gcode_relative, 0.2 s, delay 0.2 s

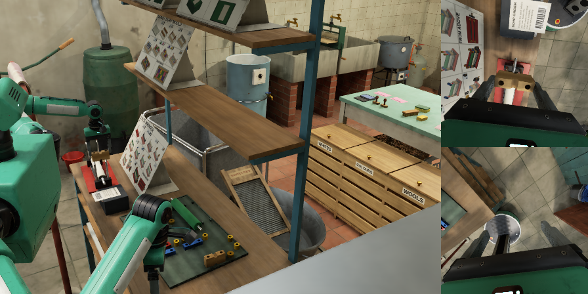R 505 -278 1186, 0 0 -100, 0 -100 0, 110. L 150 683 1077, 0 -2 -100, -93 -37 1, 79. Base. Camera 621 -1097 1957, 5 90 -44, 100 -5 0

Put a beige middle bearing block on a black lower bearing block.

T2 G91 G1 X-0.4 Y-0.3 Z-0.4 A0.0 B0.0 C0.0 S69.2
